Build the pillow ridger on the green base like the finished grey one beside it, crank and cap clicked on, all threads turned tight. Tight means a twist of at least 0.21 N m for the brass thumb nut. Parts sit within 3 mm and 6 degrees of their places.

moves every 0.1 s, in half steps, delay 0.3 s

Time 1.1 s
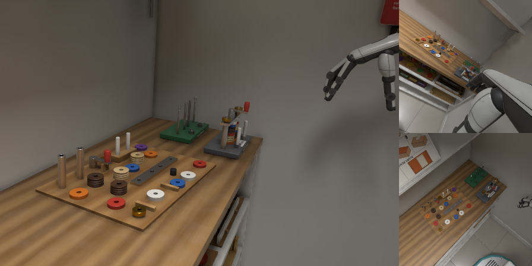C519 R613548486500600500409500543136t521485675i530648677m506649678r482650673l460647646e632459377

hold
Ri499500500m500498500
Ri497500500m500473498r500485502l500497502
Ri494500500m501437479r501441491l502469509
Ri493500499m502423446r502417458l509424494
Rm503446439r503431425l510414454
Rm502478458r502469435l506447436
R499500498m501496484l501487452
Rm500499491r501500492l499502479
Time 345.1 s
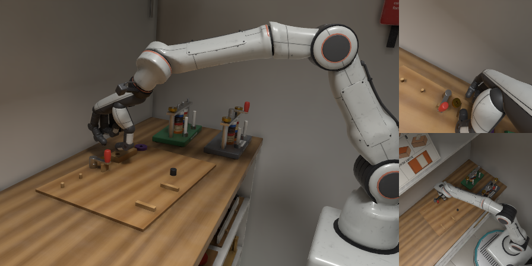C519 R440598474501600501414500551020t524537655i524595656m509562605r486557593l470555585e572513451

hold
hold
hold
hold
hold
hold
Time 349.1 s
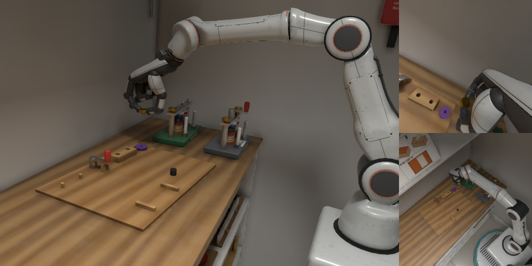C519 R461578516500600500412500548012t525543654i525588656m509564589r486560580l469560572e587507463

R557484597500498500500
R555486595500498500500
R554488597501498499500
R553492592501498499500
R554498591500498500500
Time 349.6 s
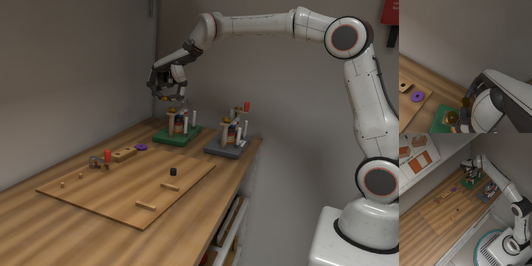C519 R474573540500600500411500546012t525543654i525588656m509564589r486560580l469560572e590507469

R548500581
R536506564
R523508538
R513508521
R505506506
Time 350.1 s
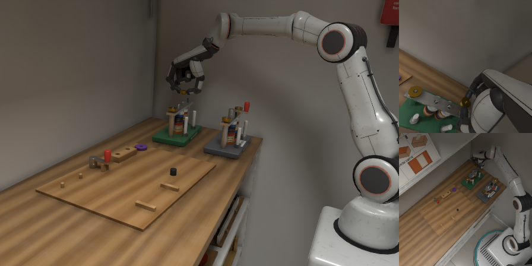C519 R488572566500600499410500544012t525543654i525588656m509564589r486560580l469560572e590511480

hold
R501498499
hold
hold
hold
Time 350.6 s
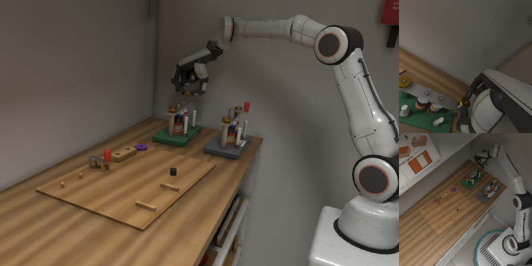C519 R491575572500600500410500544012t525543654i525588656m509564589r486560580l469560572e590513483

hold
R500498497500498500500
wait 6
R504504496
R506510498
R504510499501500501500
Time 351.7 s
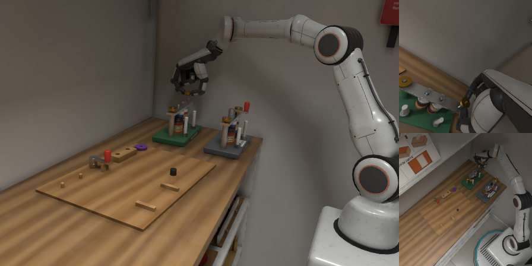C519 R491574571500600500410500543012t525543654i525588656m509564589r486560580l469560572e590513483

R503510497
R501510499
R501510499
R501512499
R501512499
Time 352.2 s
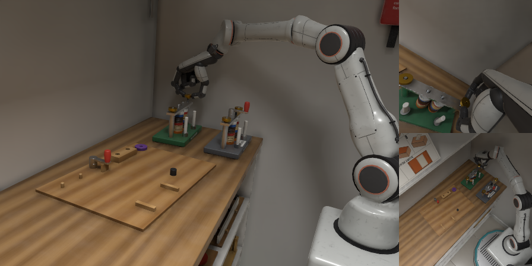C519 R491577571500600500410499543012t525543654i525588656m509564589r486560580l469560572e591512483

hold
R501500499
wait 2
R501498499500506500500
R501498499500512500500t500507498i501492497r500501499
R503498497501526499500
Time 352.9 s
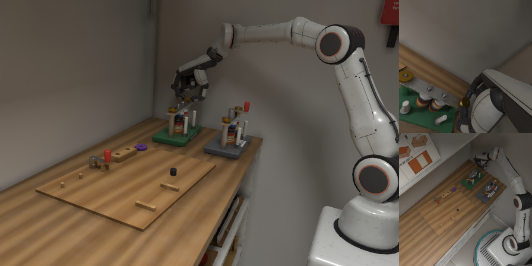C519 R491580571499600500410499543012t525543654i525588656m509564589r486560580l469560572e591512483

R503498497501540499500
R504498499500546500500
R503498500500546500500
R503498497501546499500
R503498497501548499500
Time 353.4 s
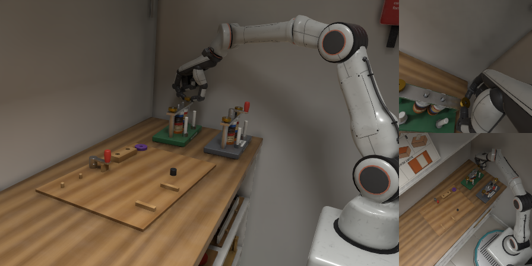C519 R491580571500600500420500560012t524543654i525588656m509564589r486561579l469560572e591510479

R503498500501554499500
R503498500501560499500
R503498497501570499500
R503498497501574499500t501506498i501495498
R501498499501554499500t500502499i500498499
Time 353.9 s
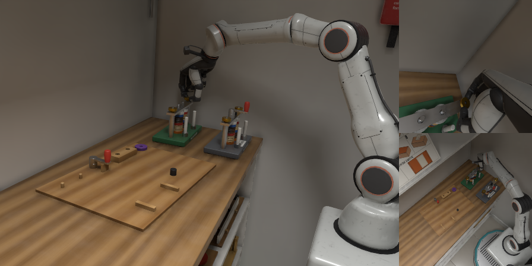C519 R492580571499600500456500590012t524542654i525587656m509564589r486561579l469560572e589510475

R501498501500524497500t500499500i500501500
R501498501500508497500i500502500
Rt501499500i500502500
Rt501499500i500503500
Rt500497500i499503500
